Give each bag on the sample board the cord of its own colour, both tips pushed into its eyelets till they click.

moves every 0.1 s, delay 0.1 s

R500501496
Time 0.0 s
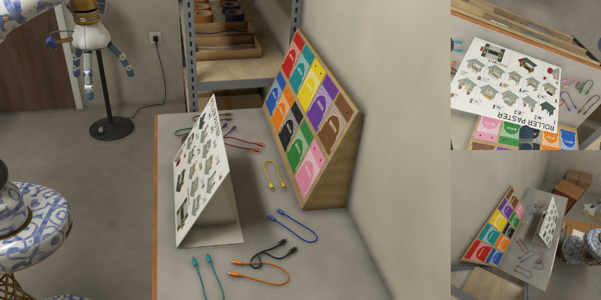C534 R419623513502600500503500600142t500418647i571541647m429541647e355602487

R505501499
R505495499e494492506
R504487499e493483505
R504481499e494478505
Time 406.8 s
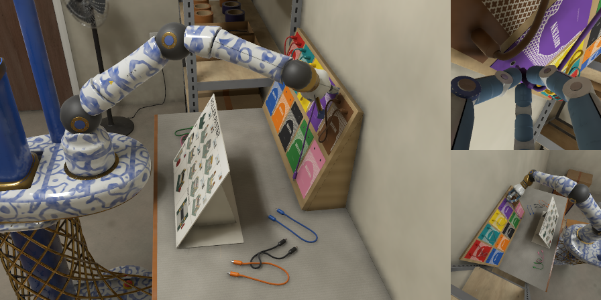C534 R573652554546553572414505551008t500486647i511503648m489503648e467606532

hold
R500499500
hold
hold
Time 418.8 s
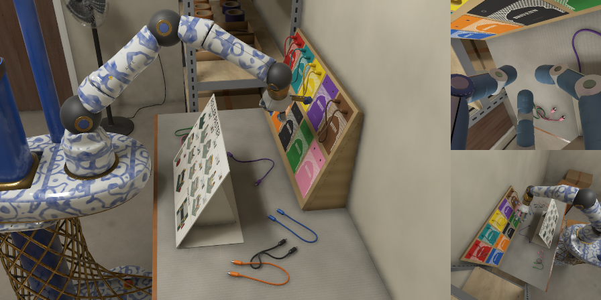C534 R540681572507578562439552440022t500481647i517510647m483509647e461602544

R490529517494471491500
R490529518496471491500
R490529518497470492500
R490529517497470493500
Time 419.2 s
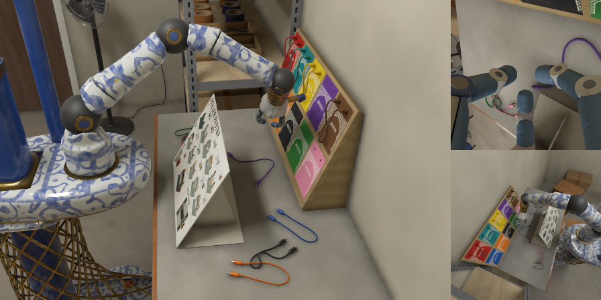C534 R535694580492584554480552417022t500481647i517510647m483509647e466610548

R490528516498471494500
R491523514500476495500
R494517510501482497500
R497509505500491498500
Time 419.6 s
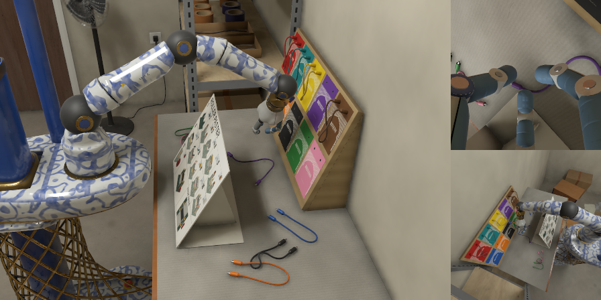C534 R531707587479586546522550416022t500481647i517510647m483509647e470619553

R499502502500498499500
hold
hold
hold
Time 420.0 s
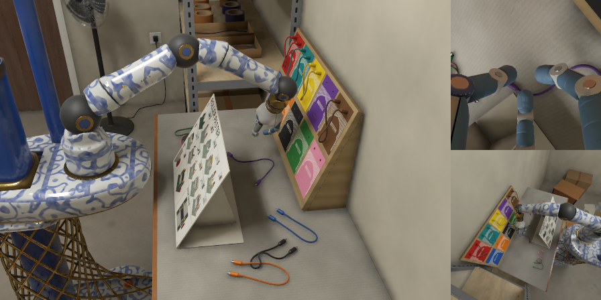C534 R530709588476587544530550418022t500481647i517510647m483509647e471621553

R500500499 B500495500
B500487500
B500479500
B500471500
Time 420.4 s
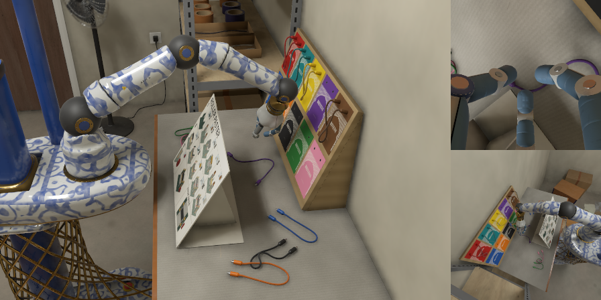C534 R530709584476587544530550418022t500481647i517510647m483509647e471621551

B500463500
B500456500
B500450500
B500446500
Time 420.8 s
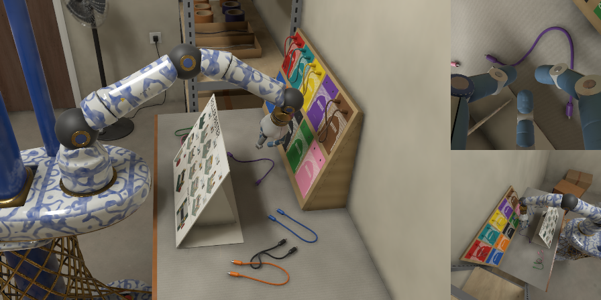C534 R532709567476587544529550418022t500481647i517510647m483509647e473621535

B503440504
B503436505
B499437501
R458505489 B498438502
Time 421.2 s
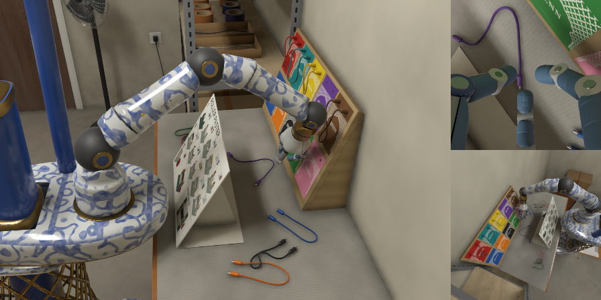C534 R546705545482587546535549420022t500481647i517510647m483509647e471611510

R471525485497504511500 B499440502
R473536480496505514500 B501446497
R460530481497505513500 B501452498
R461525484497504512500 B500459498
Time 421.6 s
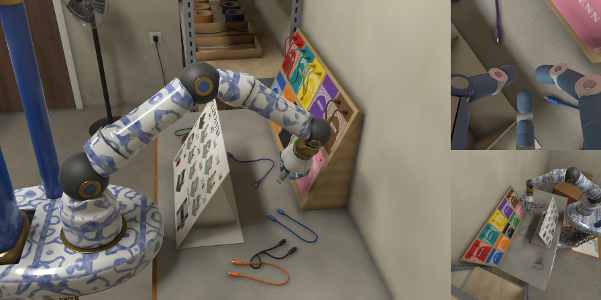C534 R543706518480587545533549419022t500481647i517510647m483509647e473610484

R469524485 B500465498
R471522486497503510500 B500472499
R471518488 B500479499
R473518489498504508500 B500488499
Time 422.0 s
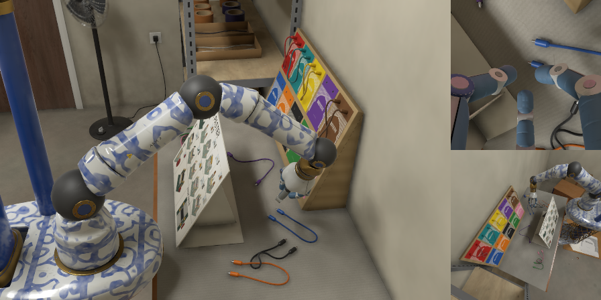C534 R542708501477587544531549419022t500481647i517510647m483509647e475611468

R474518489
hold
R475516490
R476516488498502508500
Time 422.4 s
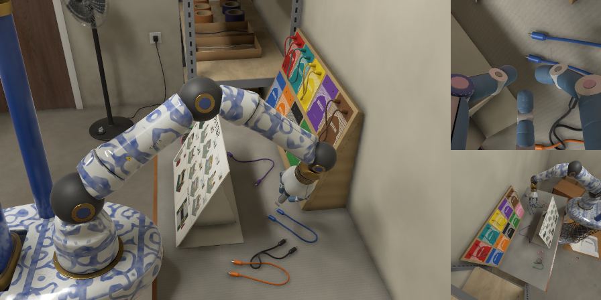C534 R542709499477587544529550418022t500481647i517510647m483509647e475610465

hold
hold
R475515489
hold
hold
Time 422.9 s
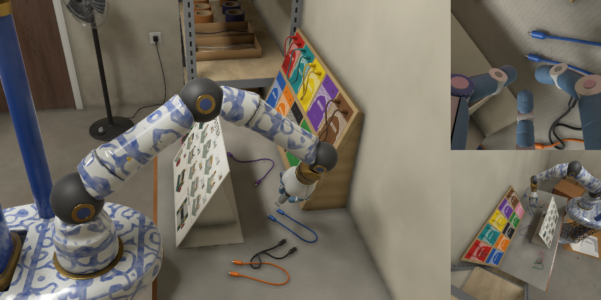C534 R542709499476587544530550418022t500481647i517510647m483509647e475611465

R473528489499492506500
R470540488500480505500
R468545486501477507500
R465544485501479508500
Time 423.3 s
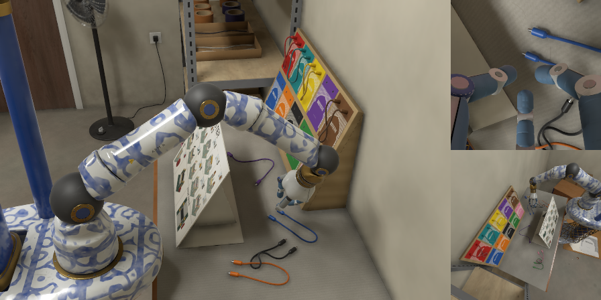C534 R541714499471587540545549425022t500481647i517510647m483509647e478616465

R465534485500489509500
R465524485498499510500
hold
hold
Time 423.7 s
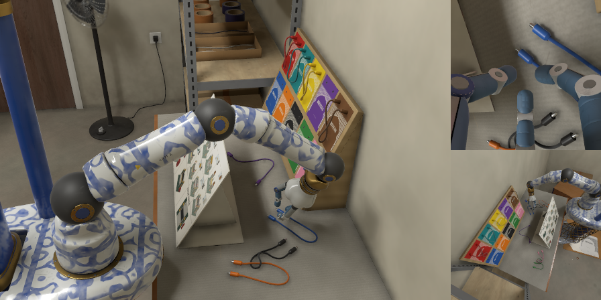C534 R541720499464586535562550440022t500481647i517510647m483509647e482624466

hold
hold
R463521483
hold
hold
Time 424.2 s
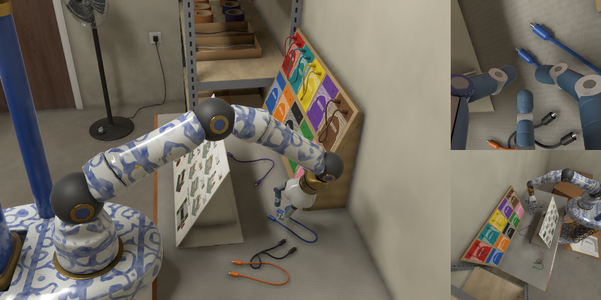C534 R541720499464587535562550440022t500481647i517510647m483509647e482623466

hold
R458533488501504515500
R451545493505504520500
R450547494506503522500
R450543493505503521500
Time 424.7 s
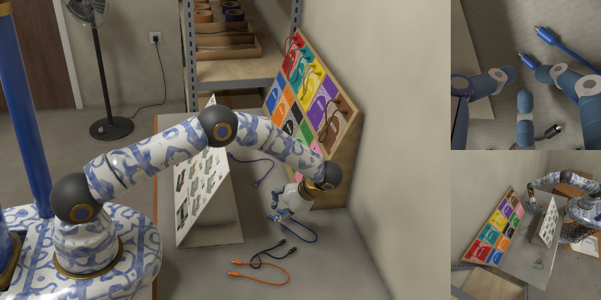C534 R538726501458582540559558443022t500481647i517510647m483509647e485629464

R452538491502504518500
R454533487499504515500
R455527485m500501500
Rm499505501
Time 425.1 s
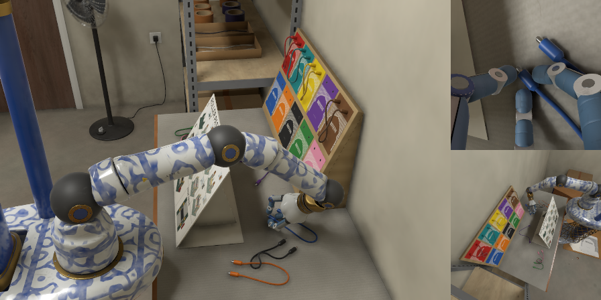C534 R535733504451574546554567449019t500481647i516506645m485505645e489639462

Ri502506502m498506502
Ri503507503m497507503
Rt500506500i487497498m511498499
Ri486499498m515499498
Rm513499498
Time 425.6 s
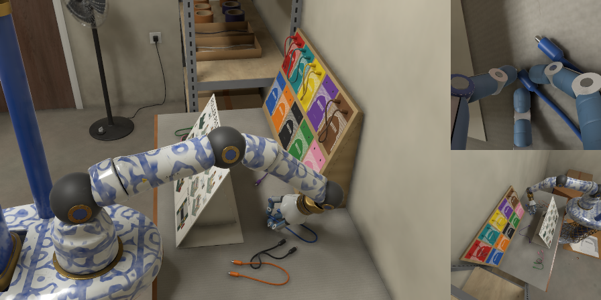C534 R535734504451574546554567449015t500482647i514503645m486503645e489639462

Rt500504499i492503499m509503499
Rt500505498m509504498
Rt500506497m508504498
Rt500507497i492504499
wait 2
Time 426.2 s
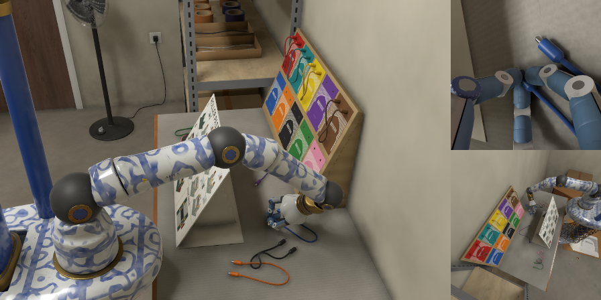C534 R535734504451574546554567449007t500488646i511502646m489502646e489639462

hold
R457519485
R457515485
R458510485
R459506484t500495502i491501497m509500497
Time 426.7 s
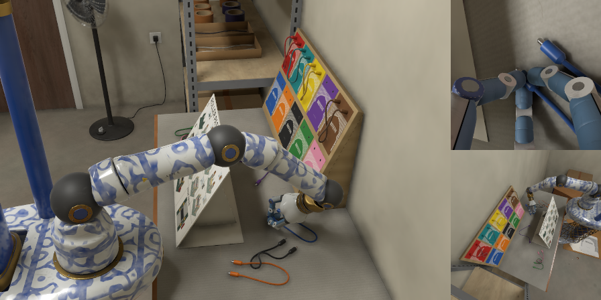C534 R535732505451574546554567449006t500492645i511505647m488505647e489639462

R459505484i489498496m511498496
R459506484i488497496m512498496
R459510484i487497496m513498496
Ri486497496
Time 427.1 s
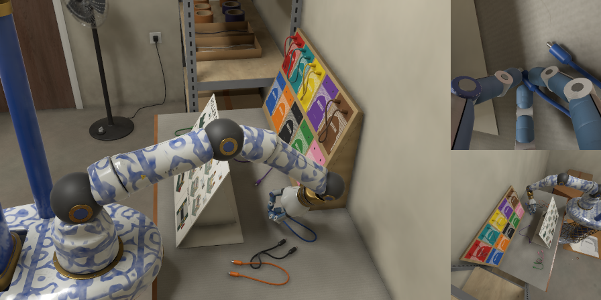C534 R535727505451574546554567449009t500486647i511505648m489505648e487635463

Rm514498496
hold
R459520484
R458525483
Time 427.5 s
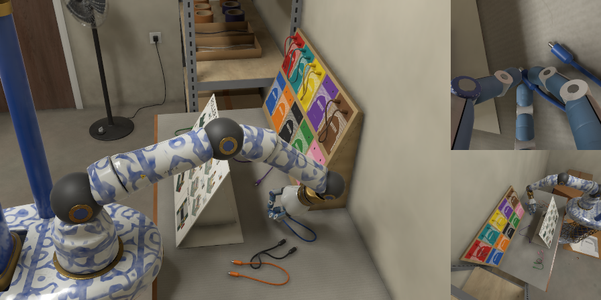C534 R535726505451574546554567449009t500486647i510505650m489505650e487634463

R458531483
R458534483
R458534483
R458528483
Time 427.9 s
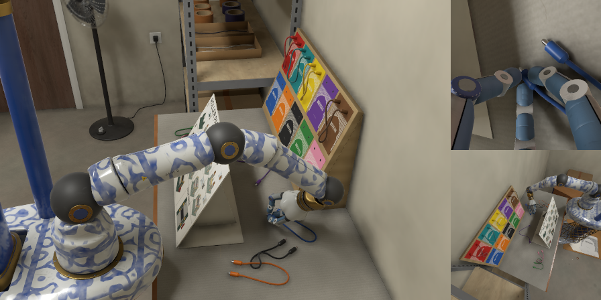C534 R535731504451574546554567449009t500486647i511505650m489505650e488637463

R458523483
Ri486500495m513500495
Rm513501495
Rt500495500i506504501m494504501
Ri510506500m490506500
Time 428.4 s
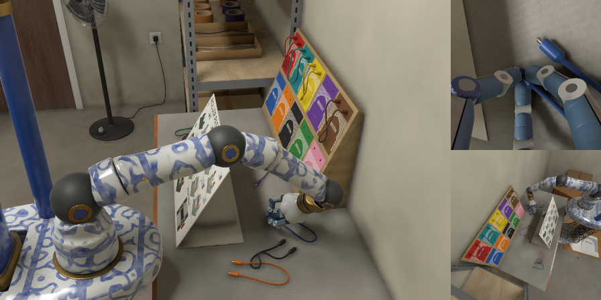C534 R535733504451574546554567449008t500486647i511502649m489502649e489639462

Ri509506500
Ri510508501m490508501
Ri511509503m490510503
Ri510510505m491511505
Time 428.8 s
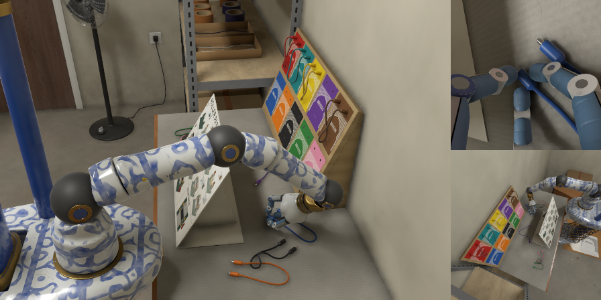C534 R535733505451574546554567449019t500481647i516504647m483504647e489639463

hold
hold
Ri497500502m503500502
Ri493499502m506499502
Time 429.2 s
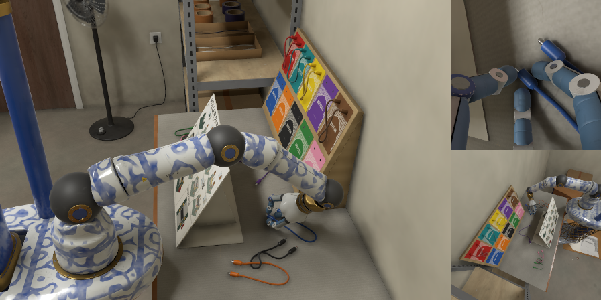C534 R535732504451574546554567450021t500481647i518505649m482506648e489639462

Ri489499500m508499501
Ri490503501m507503502
Ri495508501m503507501
Ri502506501m498506501
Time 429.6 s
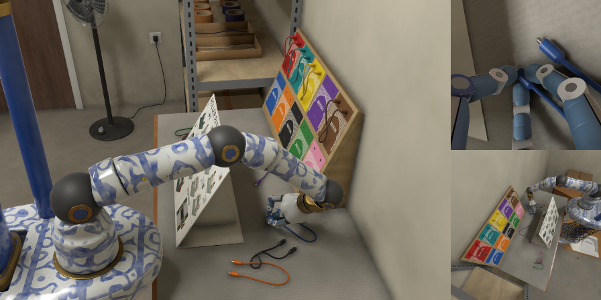C534 R535733504451574546554567449012t500481647i511501650m488501650e489639462

R458518483i500504500m500504500
R459515482i500499500m500499500
R463506479496504513500t500499500i501499500m500499500
R466496476t500497500i501499499m499499499
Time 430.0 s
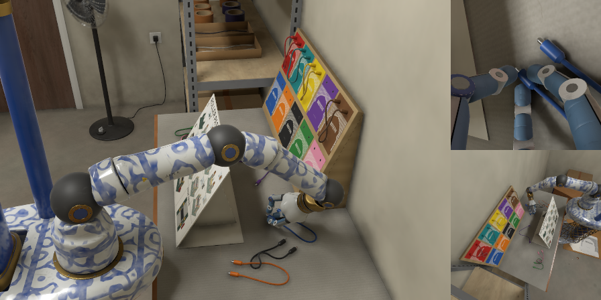C534 R536732504451574546554567449014t500481647i512503651m487504650e488638462

R467493475494505511500t500497500i502501499m498501499
R468493475490505507500t500495500i504502499m496502499
R466502478487504503500t500495500i506506499m494506499
R465514482486503501500t500498500i505507498m496506498
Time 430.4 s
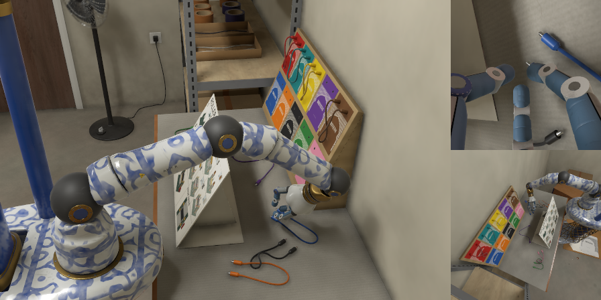C534 R540722500456579543557562446018t500478647i514502649m485503649e486630462

R465520483489503504500t500501500i502506498m499505498
R464521483494504508500t500503500
Rt500504500m501501499
Rt500504500i499500500m501501500
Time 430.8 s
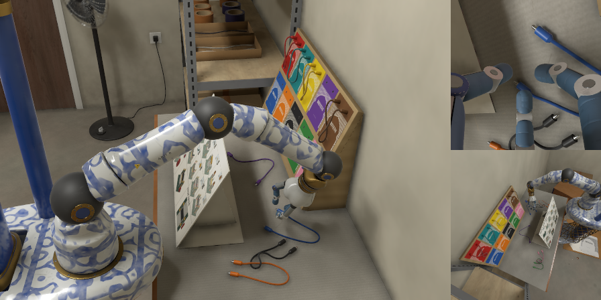C534 R540720500464587535562550440026t500477647i517509647m482509647e482623466

hold
hold
hold
hold
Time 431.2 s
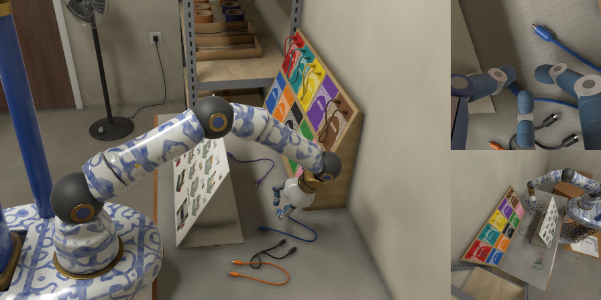C534 R540720499464587535562550440023t500481647i517509647m483510647e482622466

hold
hold
hold
hold
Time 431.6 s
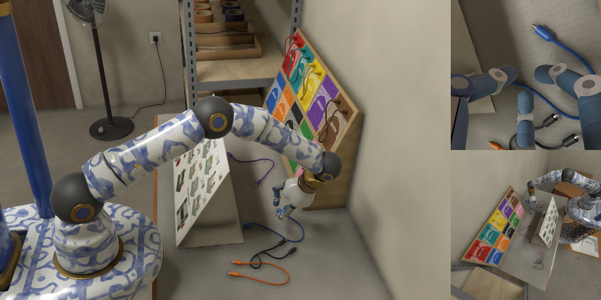C534 R540720499464587535562550440022t500481647i516509647m483510647e482623466

hold
hold
hold
hold
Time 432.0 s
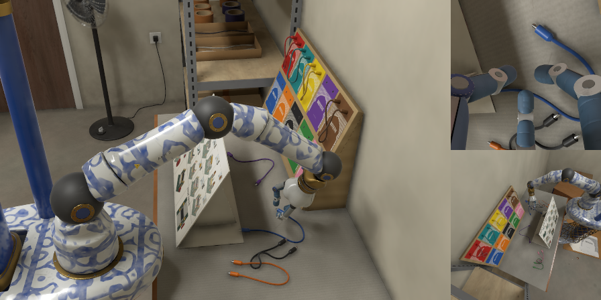C534 R540720499464587535562550440022t500481647i516509647m483510647e482623466

hold
hold
hold
hold
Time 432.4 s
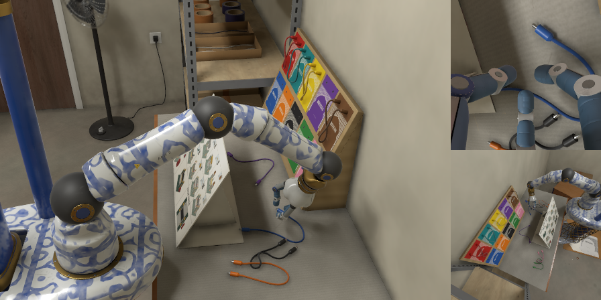C534 R540720499464587535562550440022t500481647i516509647m483510647e482623466

hold
hold
hold
hold
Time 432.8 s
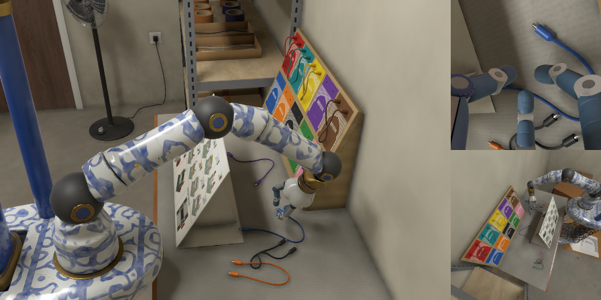C534 R540720499464587535562550440022t500481647i516509647m483510647e482623466

hold
hold
hold
R458517482496495510500
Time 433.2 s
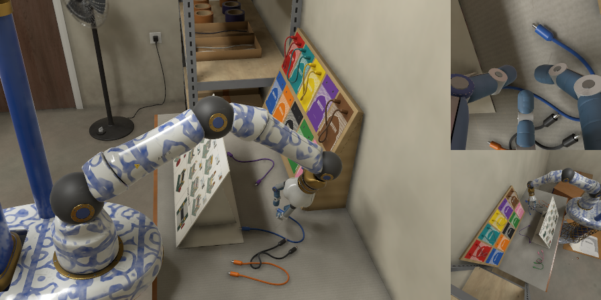C534 R540720499464587535562550440022t500481647i516509647m483510647e482623466

R450513479496485509500
R444510477497479509500
R440509475497475511500
R440510476497473512500
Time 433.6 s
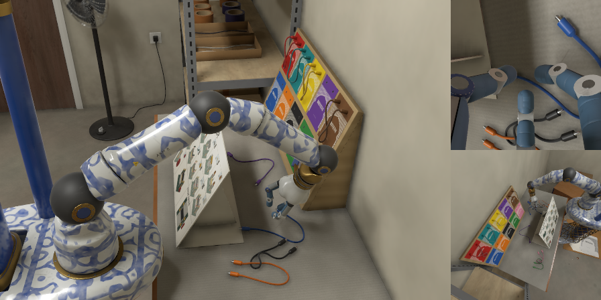C534 R534718497459588525576548456022t500481647i516509647m483510647e479620468

R443513477497474513500
R450521478497479514500
R459528480496486515500
R465524482496494513500
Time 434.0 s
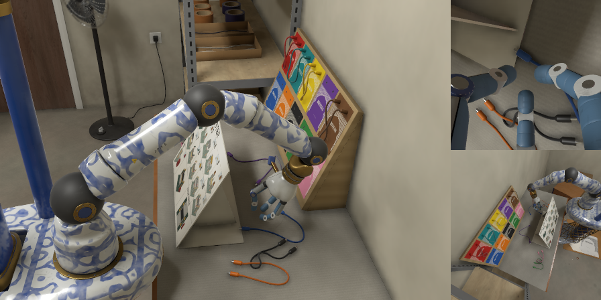C534 R524718494450586506586550491022t500481647i516509647m483510647e477619472

R466517483
hold
hold
R458524484496503516500
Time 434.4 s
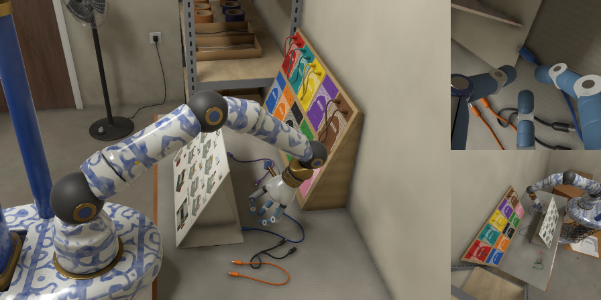C534 R523721493447585501585553498022t500481647i516509647m483510647e478622473

R449534484496504523500
R448537484496504525500
R447535483495504524500
R449530482495504519500
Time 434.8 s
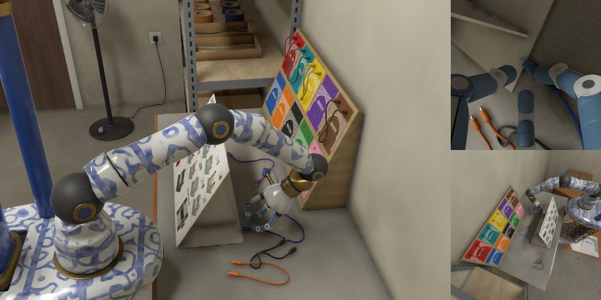C534 R518728494435576502576565498022t500481647i516509647m483510647e483633473

R453524482
Ri500501500
R460514482
Ri502506502m498505502
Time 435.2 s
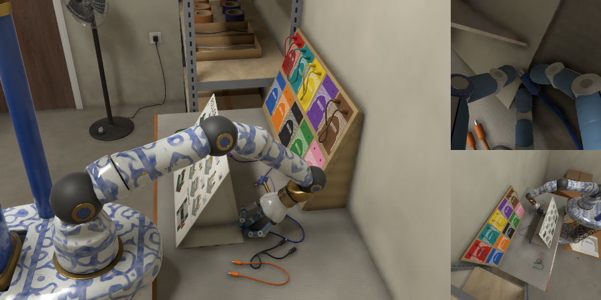C534 R514733494430571502571570498018t500481647i515505646m485506645e484639473

R461513482m498506502
Rt500506500i489497499m511497499
Ri485497497m515497497
Rm513497497
Ri491501498m509501498
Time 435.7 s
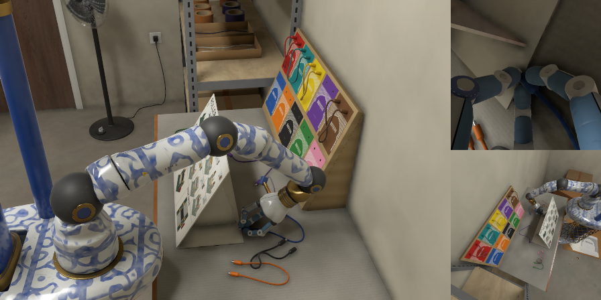C534 R514734494430572502572570498009t500486647i511502646m489502646e484639473

Ri491503497m509502498
Rt500501499
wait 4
R461508482
R462505483
R462501483
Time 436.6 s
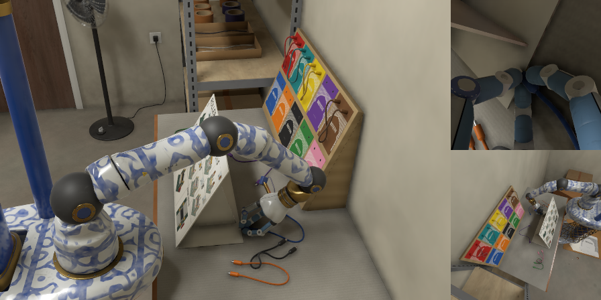C534 R514733494430571502571570498008t500487646i511503647m489503647e484638473

R462498482
R462497481m509499496
R463497482i490499496
R462503482
